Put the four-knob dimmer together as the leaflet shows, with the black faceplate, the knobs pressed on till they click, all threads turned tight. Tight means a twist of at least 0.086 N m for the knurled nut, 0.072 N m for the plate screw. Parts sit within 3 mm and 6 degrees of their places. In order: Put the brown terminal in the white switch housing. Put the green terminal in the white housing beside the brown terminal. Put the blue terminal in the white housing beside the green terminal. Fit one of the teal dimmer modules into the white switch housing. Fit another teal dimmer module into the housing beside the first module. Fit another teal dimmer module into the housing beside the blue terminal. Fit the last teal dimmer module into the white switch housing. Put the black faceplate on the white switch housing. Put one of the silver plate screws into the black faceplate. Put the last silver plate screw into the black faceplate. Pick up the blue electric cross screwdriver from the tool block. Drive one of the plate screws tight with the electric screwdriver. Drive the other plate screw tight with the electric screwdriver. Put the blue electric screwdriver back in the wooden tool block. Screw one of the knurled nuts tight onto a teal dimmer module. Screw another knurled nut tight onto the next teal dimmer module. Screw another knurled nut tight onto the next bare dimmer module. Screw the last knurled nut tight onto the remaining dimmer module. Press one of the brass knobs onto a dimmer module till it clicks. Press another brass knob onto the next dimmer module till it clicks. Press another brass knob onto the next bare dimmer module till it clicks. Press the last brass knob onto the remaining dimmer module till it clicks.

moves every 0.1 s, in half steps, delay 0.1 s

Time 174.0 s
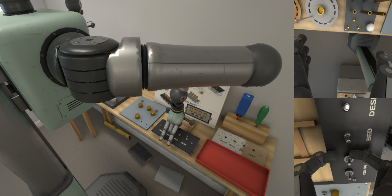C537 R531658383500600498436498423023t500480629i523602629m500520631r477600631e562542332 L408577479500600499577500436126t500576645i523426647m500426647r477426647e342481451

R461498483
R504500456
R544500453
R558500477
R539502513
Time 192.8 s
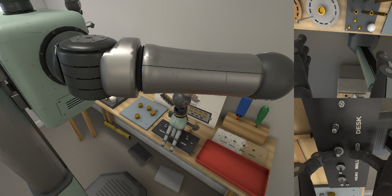C537 R534657375501600500436501423023t500478630i523599632m500518631r477601631e563542318 L406577480500600499577499436126t500576645i523426647m500426647r477426647e342481451

R497500541t500501500
R456498543
R443496516e498504534
R461498483
R504498456
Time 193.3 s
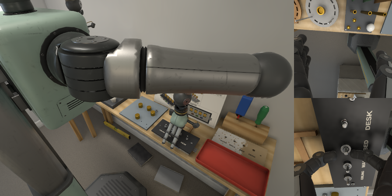C537 R534658379500600499436500423021t500480629i523599632m500519631r477601631e562543324 L408577480500600499577499436126t500576645i523426647m500426647r477426647e342481451

R544500453
R560502477
R537502514
R495498542
R456498543
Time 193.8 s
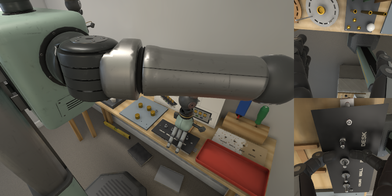C537 R540658373500600500436500423021t500480629i523599632m500518631r477601631e563542318 L407577479500600499577499436126t500576645i523426647m500426647r477426647e342481451

R443498516e498506534
R457498485e498504505
R504498456e501496460
R542500454e500490449
R557502476
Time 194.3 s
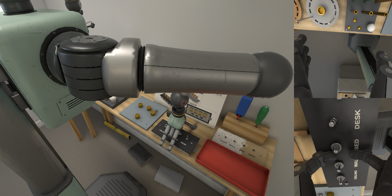C537 R533657376500600500436500423022t500479630i523599632m500518631r477601631e563543320 L407577480500600499577499436126t500576645i523426647m500426647r477426647e342481451

R539502513
R495498542
R459498544
R465498514
R492500484
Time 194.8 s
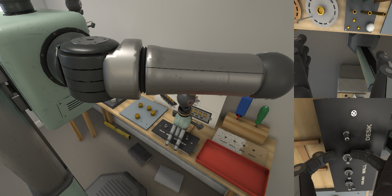C537 R537658378500600499436499423024t500480629i523599632m500521631r477601631e563543323 L408577479500600499577500436126t500576645i523426647m500426647r477426647e342481451

R503500474m500497499
Rm500499500
hold
hold
R491500504
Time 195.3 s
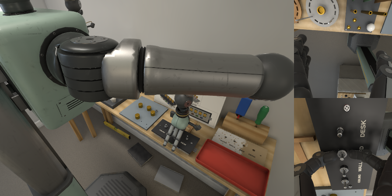C537 R536658376500600500436500423020t500480629i523599632m500518631r477601631e563543320 L407577479500600499577499436126t500576645i523426647m500426647r477426647e342481451

R482500504
R486498493
R500498480
R514500469
R522502467
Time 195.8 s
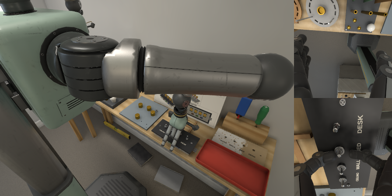C537 R534658376500600500436500424022t500479630i523599632m500518631r477601631e563543320 L407577480500600499577499436126t500576645i523426647m500426647r477426647e342481451

R512504492t500503499
R497504521500494500500
R494500525500460500500e500496538
R496498511500424500500e500488524
R498498501500410500500e500486515
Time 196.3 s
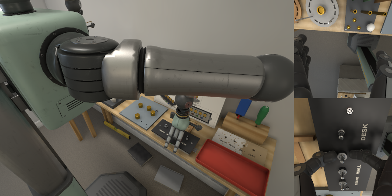C537 R537658375500600500441500420020t500480629i523599632m500518631r477601631e563543321 L407577479500600499577499436126t500576645i523426647m500426647r477426647e342481451

R498498496500406500500
R500500496500408500500
R499500498500412500500i500502498e500506500
R500498500500446500500i500503498
R499498498i500504496
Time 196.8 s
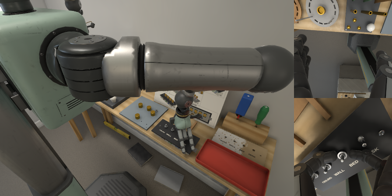C537 R537658376500600499521499402020t500481629i523599632m500518631r477601631e563541323 L407577480500600499577499436126t500576645i523426647m500426647r477426647e342481451

Rt500499500i500504496
R499500498500500500500i500502498
hold
Rt500502500m500498500
Rt500505500m500495500
Rm500495500
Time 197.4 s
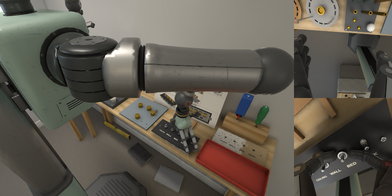C537 R537658376500600499537499407019t500481629i523603629m500517631r477601631e563541323 L407577480500600499577499436126t500576645i523426647m500426647r477426647e342482450

Rt500499500m500495500
Rt500501499m500496498r500501499
Rt500507495i500495504m500487492r500499501
Rt500513492i500494505m500481487r500496504
Rt500514492i500494505m500480486r500493506
R499498498502508499500t500514492i500494505m500479486r500492506
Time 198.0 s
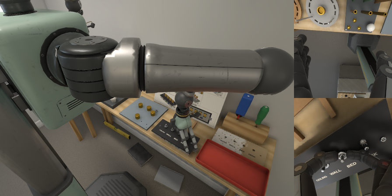C537 R537658376500600499537499407012t500483628i523598633m500513630r477599632e563541323 L407577480500600499577499436126t500576645i523426647m500426647r477426647e342482451

R499498498502546499500i500494505
R499498498500586500500t500514492i500493505r500493505
R497500499500608500500i500494505r500493504
R497500499502610499500i500493505m500478485r500493504
R499500498504608500500i500493505r500493504e497512488
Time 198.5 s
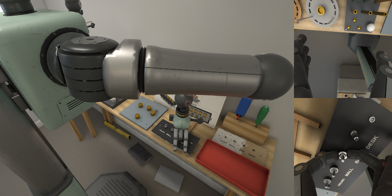C537 R537658376501600498473498404012t500484629i523593637m500514631r477589639e562544321 L407577480500600499577499436126t500576645i523426647m500426647r477426647e342482451

R500500500502602499500i500495503r500493504
R500500500502564499500i500495503r500493504
hold
Ri500496502r500496502
R501500502500500500500
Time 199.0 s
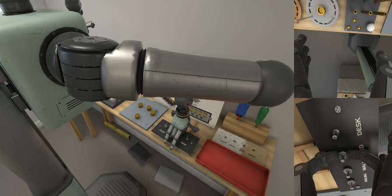C537 R536658376501600499424500436012t500484629i523585642m500514631r477580644e562546319 L407577480500600499577499436126t500576645i523426647m500426647r477426647e342481451

hold
Rt500510494i500498501m500483490
R501498502t500504498i500501500m500493497
Rt500499500m500499500r500501500
Rm500501500
R500498500t500498500
Rm500500499r500499500
Rt500496500m500502499
